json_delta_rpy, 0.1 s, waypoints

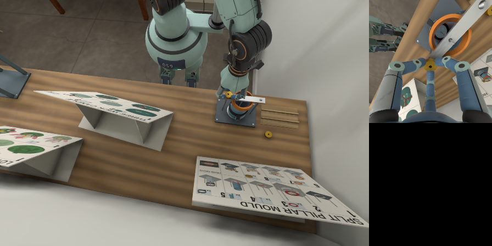R 295 284 163, 0 -1 -100, 99 11 -1, 20, tips 0 -19 145, 17 9 145, -15 9 145. Base. Camera 628 203 731, -32 -11 -94, -16 99 -6

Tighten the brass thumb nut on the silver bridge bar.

{"arm": {"position": {"x": -1.3, "y": 0.2, "z": 2.0}, "rotation": {"roll": 0.1, "pitch": -0.4, "yaw": -50.4}, "grip": 0.04, "thumb": {"thumb_x": 0.0, "thumb_y": 20.6, "thumb_z": -11.6}, "index": {"index_x": -25.2, "index_y": -13.6, "index_z": -17.6}, "middle": {"middle_x": 24.4, "middle_y": -14.9, "middle_z": -17.1}}, "base": {"forward": 0.0, "left": -0.1, "turn_left": 0.0}}
